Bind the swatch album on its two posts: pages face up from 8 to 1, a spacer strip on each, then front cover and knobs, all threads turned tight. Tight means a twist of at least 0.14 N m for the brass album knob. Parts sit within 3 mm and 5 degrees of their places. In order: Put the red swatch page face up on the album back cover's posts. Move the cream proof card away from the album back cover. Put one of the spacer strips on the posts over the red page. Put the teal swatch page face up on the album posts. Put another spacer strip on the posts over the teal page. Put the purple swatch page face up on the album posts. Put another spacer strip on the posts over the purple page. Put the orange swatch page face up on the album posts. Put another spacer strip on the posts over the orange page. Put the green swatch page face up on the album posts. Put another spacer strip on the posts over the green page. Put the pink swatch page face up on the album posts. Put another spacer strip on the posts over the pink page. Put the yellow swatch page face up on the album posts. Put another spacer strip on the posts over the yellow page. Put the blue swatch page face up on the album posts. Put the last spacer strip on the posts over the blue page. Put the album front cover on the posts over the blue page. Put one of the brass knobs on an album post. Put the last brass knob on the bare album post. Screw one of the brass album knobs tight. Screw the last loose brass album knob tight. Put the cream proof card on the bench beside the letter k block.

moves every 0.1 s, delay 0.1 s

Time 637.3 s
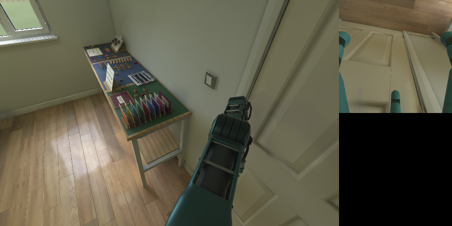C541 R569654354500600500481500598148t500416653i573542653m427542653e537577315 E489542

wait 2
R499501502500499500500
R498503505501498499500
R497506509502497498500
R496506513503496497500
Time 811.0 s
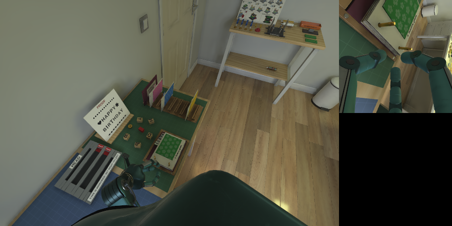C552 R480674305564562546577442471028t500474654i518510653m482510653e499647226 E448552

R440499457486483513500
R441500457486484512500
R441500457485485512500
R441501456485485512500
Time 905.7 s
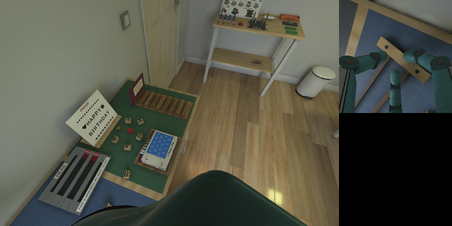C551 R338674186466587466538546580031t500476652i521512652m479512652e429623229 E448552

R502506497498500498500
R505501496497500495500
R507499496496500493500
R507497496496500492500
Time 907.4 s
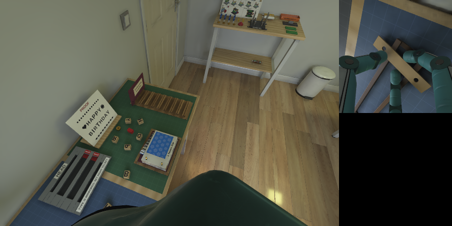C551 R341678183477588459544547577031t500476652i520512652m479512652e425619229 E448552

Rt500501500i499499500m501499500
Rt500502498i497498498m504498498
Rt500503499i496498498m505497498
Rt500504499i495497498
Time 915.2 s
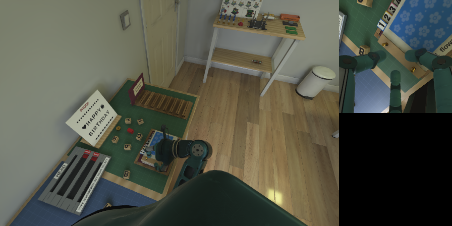C552 R484662315456589511586546476035t500474652i523513653m478513652e497647252 E448552

R489482519508506505500t500504500i495497500m504498500
R478465538517512511500
R470466551523516514500t500504500m504498500
R467479555525519515500i499499499m501499500
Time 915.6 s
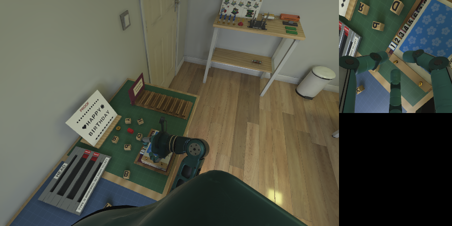C552 R477652326449581529578557475028t500477652i519511653m480511652e496647252 E448552

R467491556525521514500t500503499i495497498m504497498
R469497553523522512500t500501500i499499500m502499500
R470501549520522509500i498499499m502499499
R471502547518522507500t500503499i496498498m504498498
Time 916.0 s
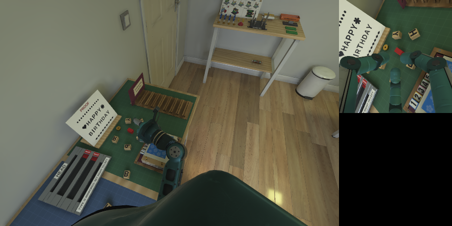C551 R464648350451556567558578477022t500480652i516509652m483510652e491648246 E448552

R471500546515523505500t500501501i501500501m500500501
R471497544511524503500t500501500i499499500m501499500
R471494538507524500500t500502499i497498499m503498499
R473492533504522498500t500500501i502501501m499501501
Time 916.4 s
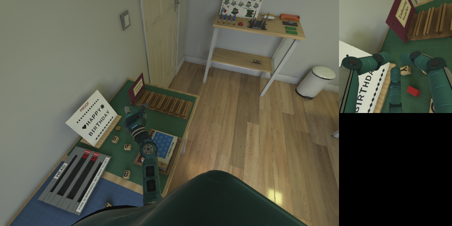C552 R452646369473539588545586476020t500481652i515509652m484509652e488648248 E448552

R474489530501521497500t500499501
R474486529498521496500
R470478530494524495500
R468474530490526494500
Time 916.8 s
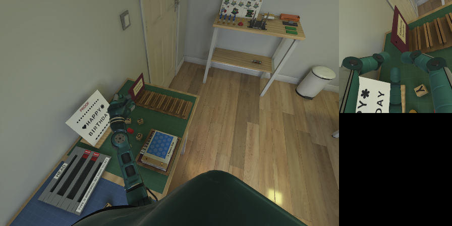C551 R442641382503539592540584463022t500481653i516509652m484509652e478645262 E448552

R474476522489521495500
R484483512491513497500
R494491504495506499500
R500496501
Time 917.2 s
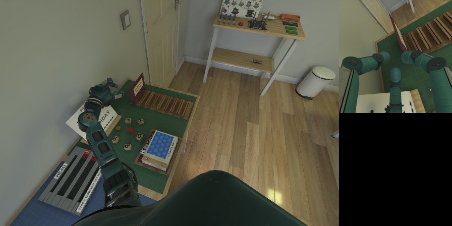C552 R433633389529550582533575443022t500480653i517510653m483510653e461632278 E448552

hold
hold
R500501500
R500505500e501505499
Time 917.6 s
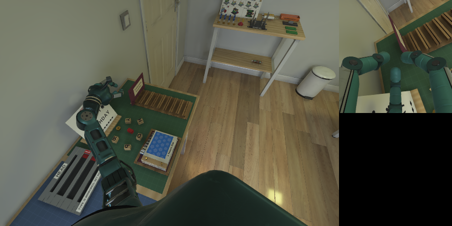C552 R433632389529550581532575442022t500480653i517510653m483510653e459631280 E448552

R500511500e500512500
R500519500e500519500
R500525500e500523499
R500528500e501524499
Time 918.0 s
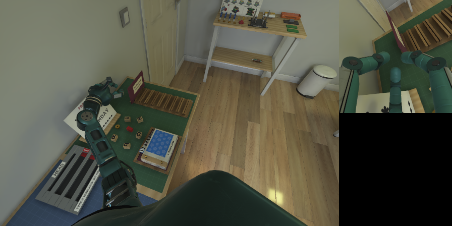C551 R433633390529550581532575442022t500480653i517510653m483510653e459630280 E448552

R500526500e501523499
R500522500e500522500
R500521500e500522500
R500521500e500522500
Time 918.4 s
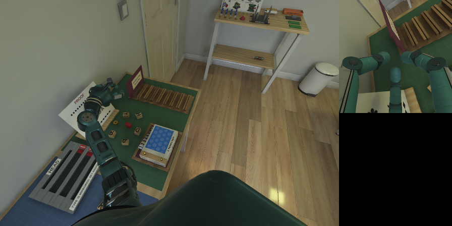C552 R433634389529550581532575442022t500480653i517510653m483510653e460630279 E448552

R500521500e500522500
R500515500e499521501
R500507500
hold
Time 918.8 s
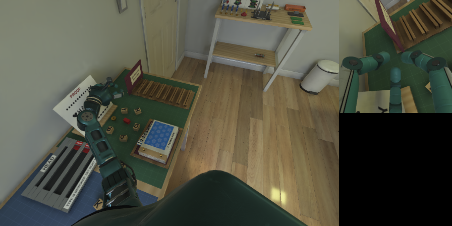C552 R433632389529550581532575442022t500480653i517510653m483510653e460631280 E448552

hold
hold
hold
R505509514
R509516525
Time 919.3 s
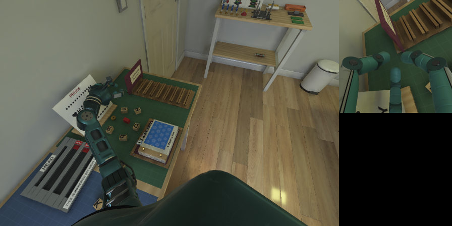C551 R433632390529550581532575442022t500480653i517510653m483510653e459631280 E448552

R509513521
hold
hold
hold
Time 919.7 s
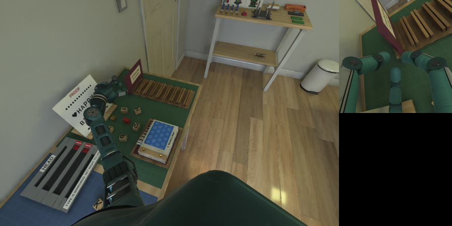C552 R436637396529550581532575442022t500480653i517510653m483510653e460629284 E448552

hold
hold
R505508513
R510515524
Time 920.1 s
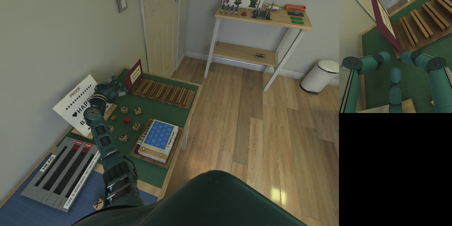C552 R436637397529550581532575442022t500480653i517510653m483510653e460629284 E448552

R510516526500499500500
R507513521t500503500i497499500m503498500
R504508513t500506500i496497500m505497500
R503504507
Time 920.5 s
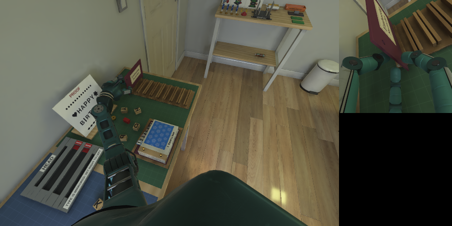C552 R439643406529550582533575442022t500481653i517510653m484509653e460624291 E448552

Rt500506500i495497500m505497500
R500500501t500506500i495497500m505497500
Rt500505500i495497500m505497500
Ri499499500m505497500
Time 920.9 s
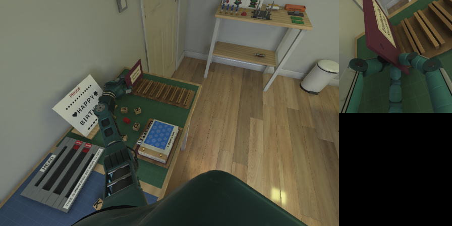C551 R440644408528550582533575443008t500488653i512507653m489506653e460622293 E448552

Rt500506496i491495495m508495495
Rt500518489i476486483m522487483
R500499499t500528480i464479467m533481468
R499494497t500530478i462478463m535480464
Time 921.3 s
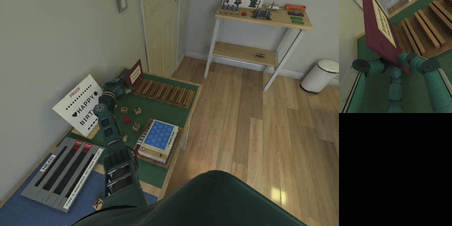C552 R440644408528550582533575443002t500492651i510506653m493504652e460622293 E448552

R497489492m534480465
R493482482t500527479
R491477473m534481466
R496472468501500499500
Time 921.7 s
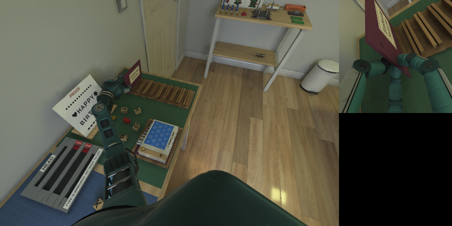C552 R439640404529550582533575442000t500494651i510506652m495503651e460625289 E448552

R504473468
R508482475
R507492484
R504499493499500500500
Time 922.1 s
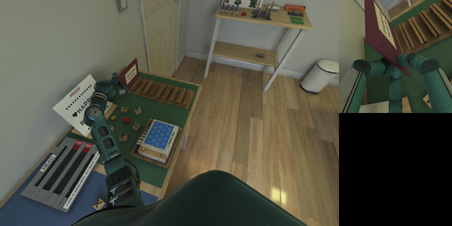C551 R439630392528550582533575443000t500494650i510506652m495503651e462632281 E448552

hold
hold
R500499500
hold
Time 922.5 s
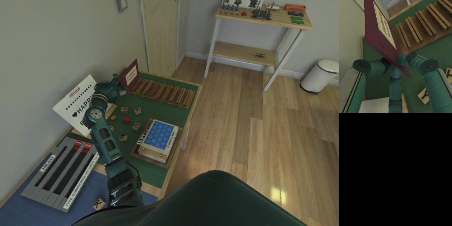C552 R440630390528551582533575442000t500494650i510506652m495503651e463633279 E448552

R500495500e500497500
R500489500e500490500
R500482500e500482500
R500476499e500478500
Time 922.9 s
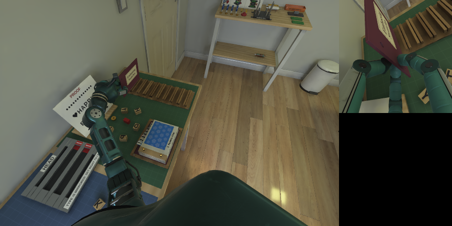C552 R440629390528550582533575442000t500494650i510506652m495503651e463633279 E448552

R500472499e499477501
R500474500e499478501
R500478500e500479500
R500480500e500479500
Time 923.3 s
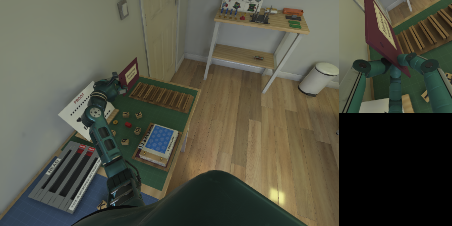C551 R440627390528550582533575442000t500494650i510506652m495503651e463633280 E448552

R500479500e500479499
R500478500e500479500
R501479500e500479500
R501479500e500479499
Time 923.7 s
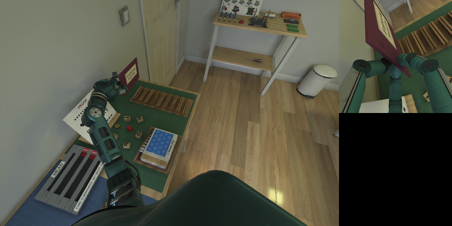C552 R440628390528550582533575442000t500494650i510506652m495503651e463633280 E448552

R500479499e500479499
R500481499e500479499
R500486500e501481498
R500493500e501488499
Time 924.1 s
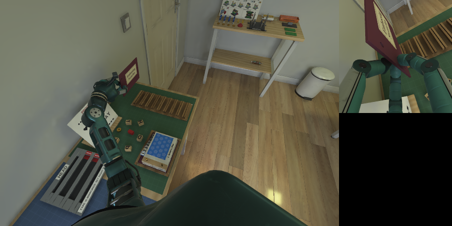C552 R440628390528550582533575442000t500494650i510506652m495503651e463633280 E448552

hold
hold
hold
hold
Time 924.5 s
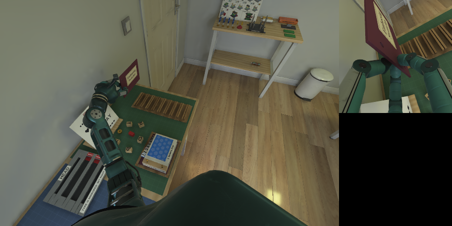C552 R440630390528551581533575442000t500494650i510506652m495503651e463633279 E448552

R512512487508496493500
R523526475515491486500
R531532466515485482500
R533526466510483482500
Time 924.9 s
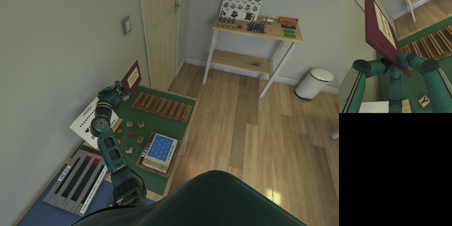C552 R445635385528539588543576452000t500494650i510506652m495503651e470639271 E448552

R530521470505484484500
R523514476502486487500
R520510478499488488500
R522510475497489487500
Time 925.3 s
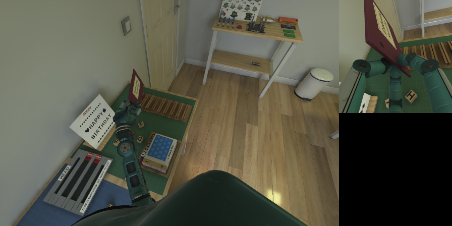C551 R456643374514526596568567472000t500494650i510506652m495503651e484647252 E448552

R524510469494490483500
R525509463492491479500
R523508461489495477500
R519506462488500476500
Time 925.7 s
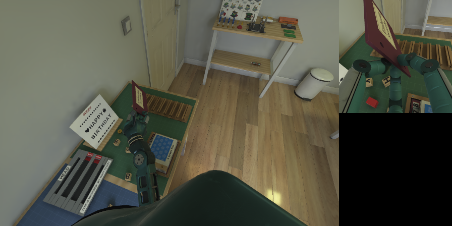C552 R466648361506531595586547480000t500494650i510506652m495503651e489649238 E448552

R514504464489503476500
R511503464489505476500
R510504462489507476500
R509504461489508476500
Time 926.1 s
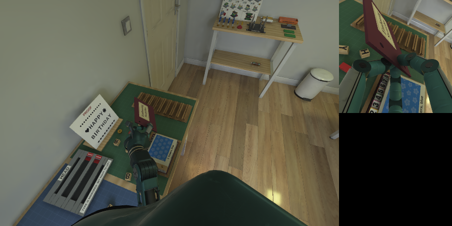C552 R473650345521542589596511473000t500494650i510506652m495503651e492648227 E448552

R509506460489509474500
R509508460489510473500
R508512459489512472500
R508515460490514471500
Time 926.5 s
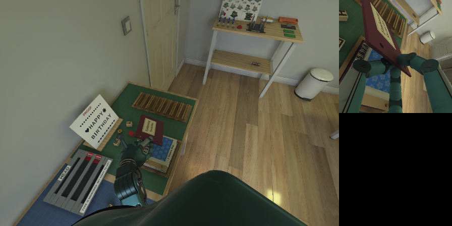C551 R478653328547543578588472462000t500494650i510506652m495503651e498647223 E448552

R505513469492512476500
R502509481495508484500
R499506491498504491500
R499503497499502496500
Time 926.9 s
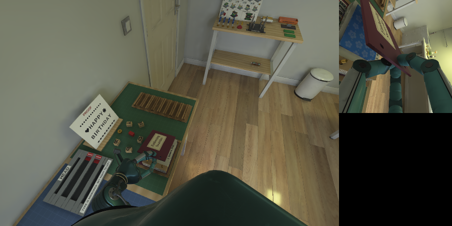C552 R481658314570531564567441455000t500494650i510506652m495503651e501647228 E448552

hold
hold
hold
hold
R502509500502499501500
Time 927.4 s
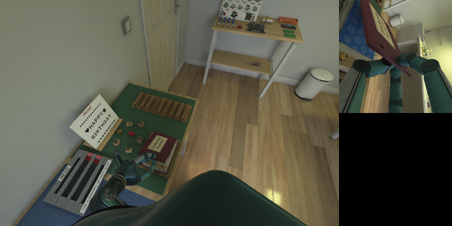C552 R481658313573529562564439454000t500494650i510506652m495503651e500648229 E448552

R504517499503499501500
R503517498503499501500
R501512499
R499507499499500502500
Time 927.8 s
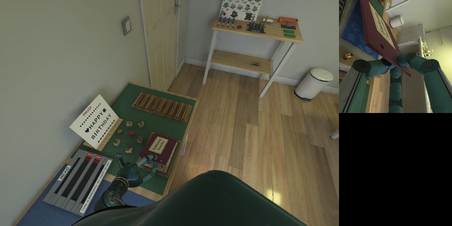C552 R482664313572528564565441453000t500494650i510506652m495503651e503647227 E448552

R499505499497501504500
R499506498496502507500
R499509496493503508500
R499512496490502508500
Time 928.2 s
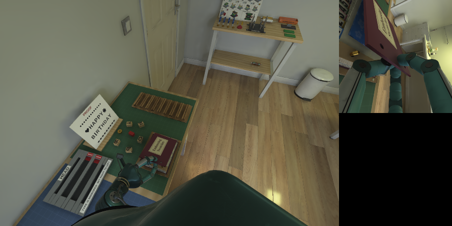C552 R482667312571534562568443454000t500494650i510506652m495503651e503647226 E448552

R498513497487501508500
R498514497484499507500
R499514497484497506500
R500511498488497504500
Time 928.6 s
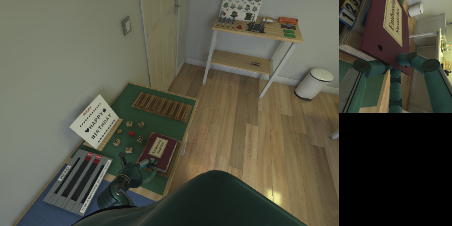C551 R481672311568550554573443462000t500494650i511506652m494503651e500647227 E448552

R500507499
hold
hold
R501507499497501501500
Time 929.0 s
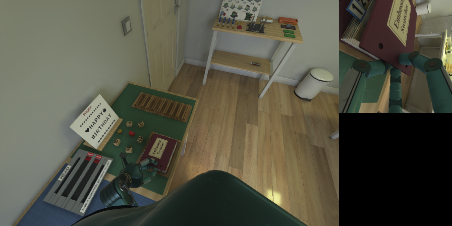C551 R481674311565555552575442468001t500494650i513508652m495503651e499648227 E448552

R501509499499501501500
R501509499498501501500
R501507500497501501500t500527480i461477467
Rt500519487i468481476m525486477
